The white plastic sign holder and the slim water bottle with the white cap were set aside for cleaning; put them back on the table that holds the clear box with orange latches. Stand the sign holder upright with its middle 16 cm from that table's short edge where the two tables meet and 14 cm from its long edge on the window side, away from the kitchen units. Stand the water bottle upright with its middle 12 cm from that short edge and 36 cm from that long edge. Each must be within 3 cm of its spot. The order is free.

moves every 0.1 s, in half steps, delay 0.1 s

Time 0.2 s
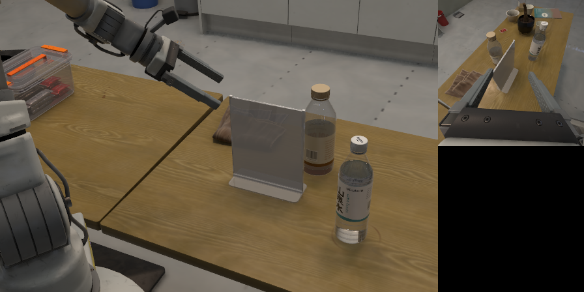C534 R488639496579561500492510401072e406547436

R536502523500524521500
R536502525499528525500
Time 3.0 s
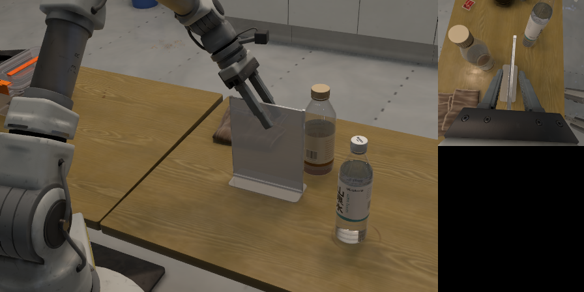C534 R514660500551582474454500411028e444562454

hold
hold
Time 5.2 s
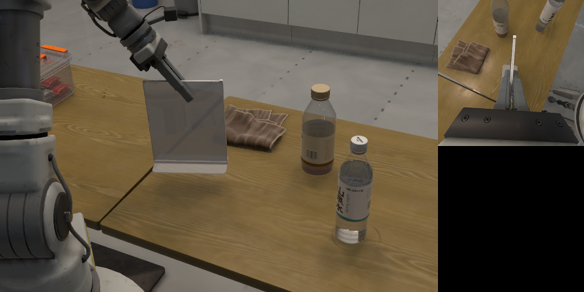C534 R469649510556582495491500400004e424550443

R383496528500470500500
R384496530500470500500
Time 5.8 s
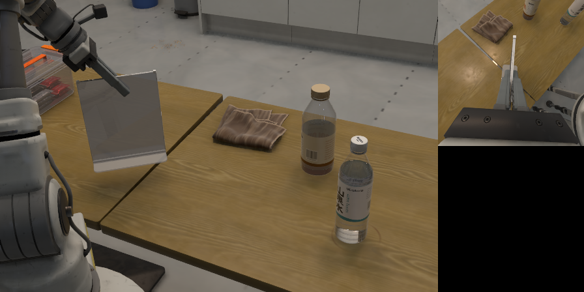C534 R435648519555583513522500402004e415549441

R389502527501470502500e462510504
R397508524500474500500
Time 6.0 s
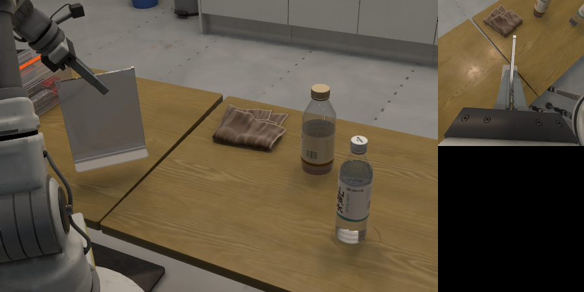C534 R423648522554582518532500405004e411550441

R414522520500480500500
R431536515500486500500
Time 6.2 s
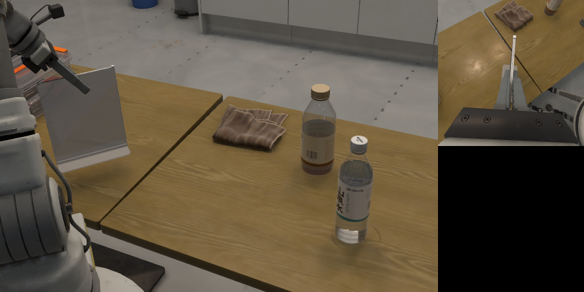C534 R413648524552583523541500409004e407551442

R459544509
R476544504
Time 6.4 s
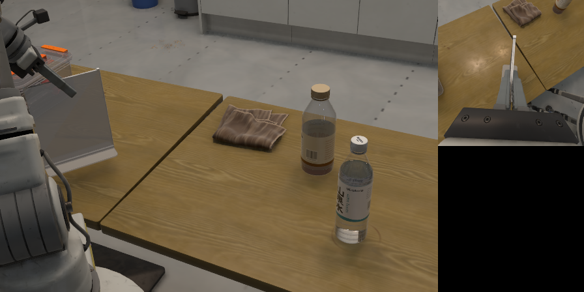C534 R406652526551582526545500411004e404553444

R490536503
R496526501
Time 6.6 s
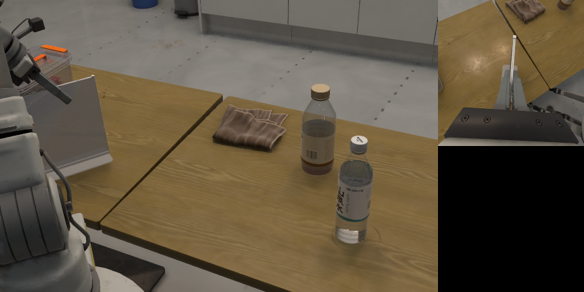C534 R403656526550582526546500411004e403555447

hold
R499504498
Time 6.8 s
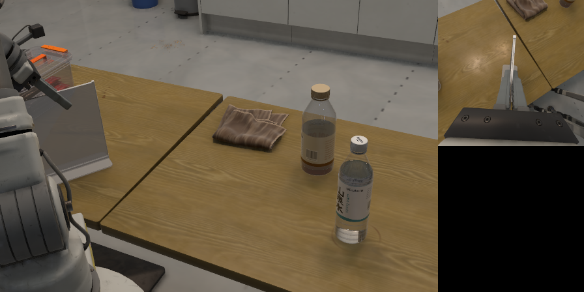C534 R403659526550582526546500411004e402557448

hold
hold
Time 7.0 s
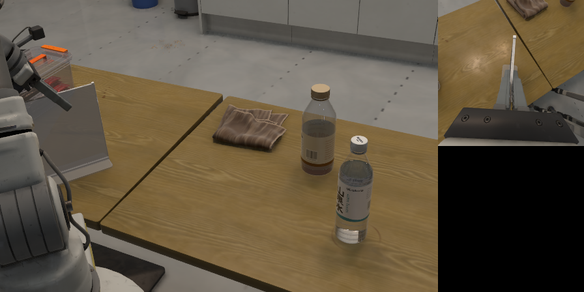C534 R403660526550582526546500411004e402557448

hold
R500502500500500500540
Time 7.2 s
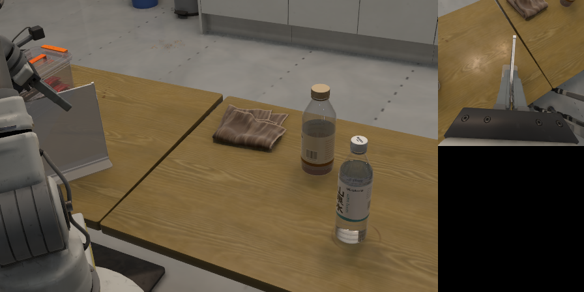C534 R403660526550582526546500411004e402557448

R500502500500500500540
R500502500500500500540
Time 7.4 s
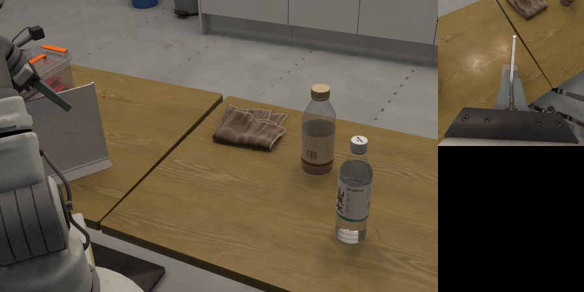C534 R403660526550582526546500411011e402557448

R500500500500500500527
hold
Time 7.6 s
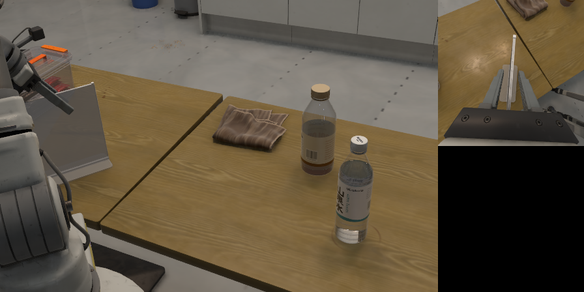C534 R403660526550582526546500411039e401557448

hold
hold
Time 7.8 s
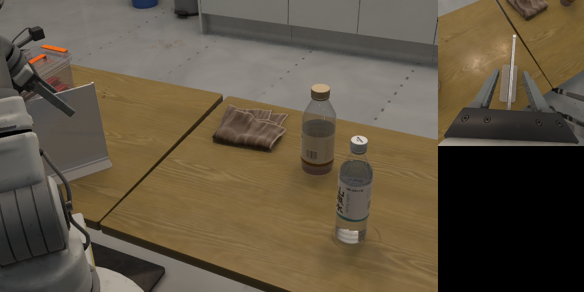C534 R403660526550582526546500411052e401557448

hold
R500474500500500500528
R499446498
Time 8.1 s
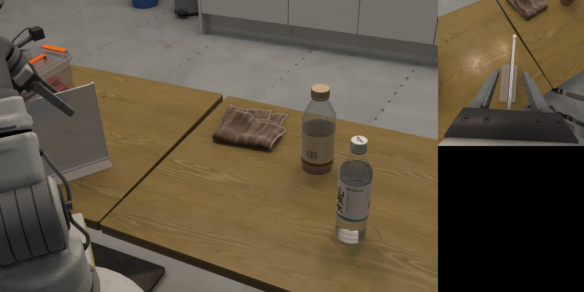C534 R403660526550582526546500411059e401557448

R505414495
R516400491
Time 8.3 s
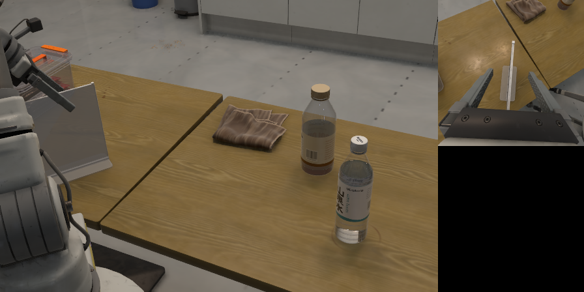C534 R403653526550582526546500411080e403555446

R542402488500504500500e540462458
R568418483498510501500e552468465
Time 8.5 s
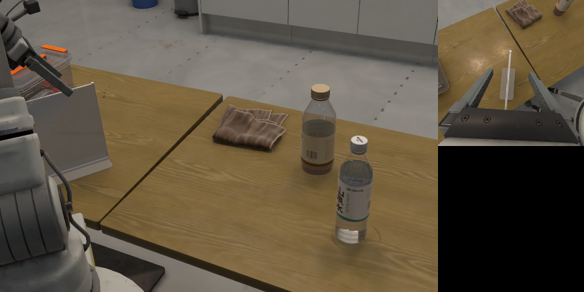C534 R405643525550582527546500411080e405551442

R594450480498516499500e555476474
R610478478499518498500
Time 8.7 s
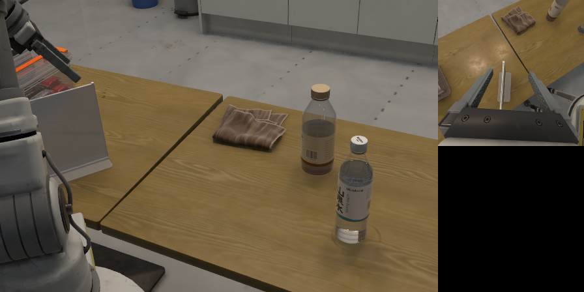C534 R412635523551583524542500409080e410548438

R615498474499516498500
R614502468499516498500
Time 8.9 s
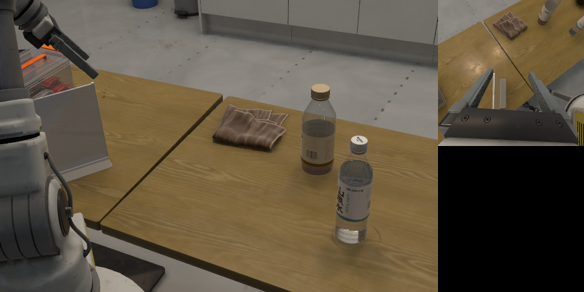C534 R423634521553582521537500407080e415546436

R614504462499518498500
R612504461502518499500
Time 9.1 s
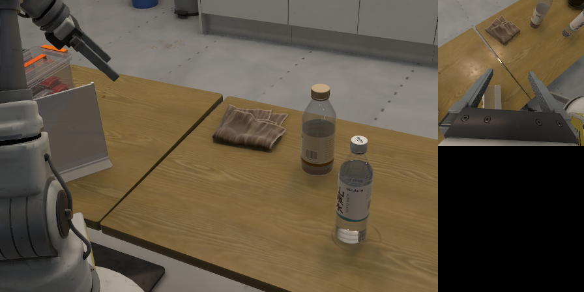C534 R435634518554582518532499405080e418544433

R612504456502518499500
R609502453499518498500
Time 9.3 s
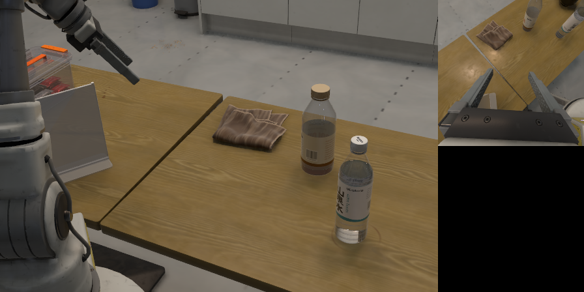C534 R446635514555582515526500403080e421543431

R609504451499518498500
R608504449499518498500
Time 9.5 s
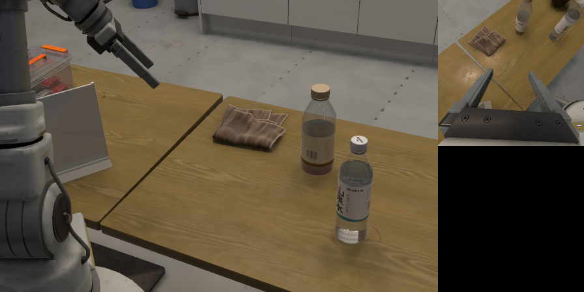C534 R457635509557582511520500402080e424542428

R608504447499518498500
R607502445499516498500
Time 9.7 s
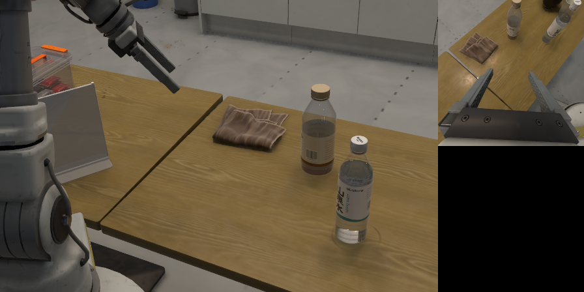C534 R468636504558581508514500401080e426541426

R605502444500516500500
R604502442500518500500
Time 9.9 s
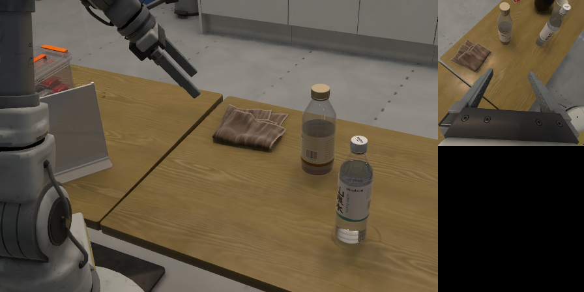C534 R479636499558581504508500400080e428540424

R602504441499518498500
R603504436499518498500
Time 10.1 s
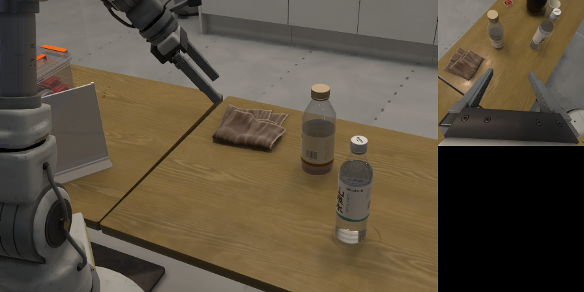C534 R489636493558581501502500400080e431540423

R600504433501516498500
R597504432501516498500
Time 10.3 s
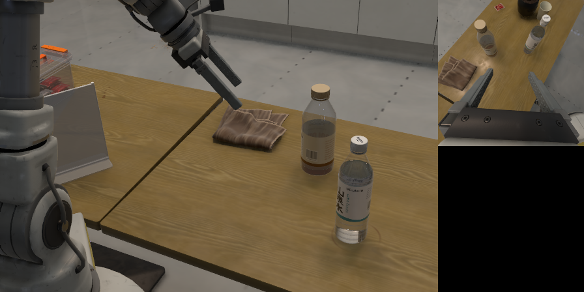C534 R499637487559581497496499400080e433540422

R592504427499516498500
R589506425499518498500
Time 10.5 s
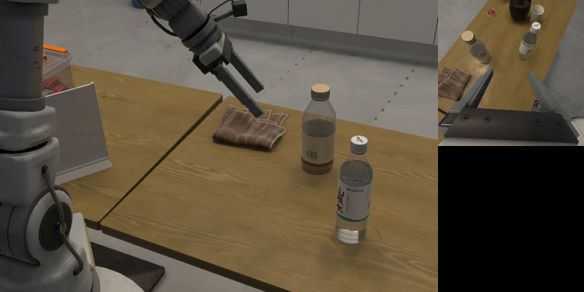C534 R509637480559580494491500400080e435540421

R582510429500516500500
R573514440500512500500
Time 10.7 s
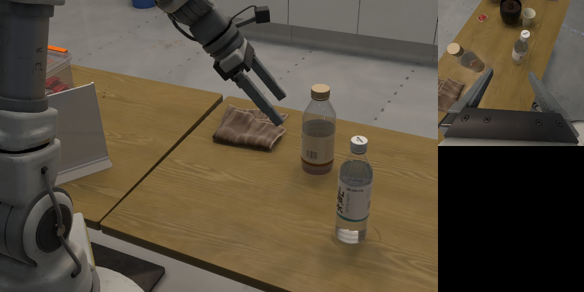C534 R517638472559580491484500401080e438540420

R558518455
R542520472499504498500
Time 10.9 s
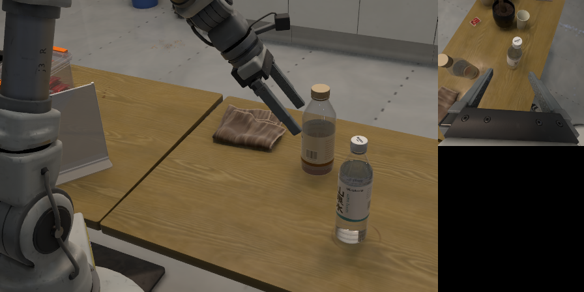C534 R524639467558581488481500402080e440541420

R522514488
hold
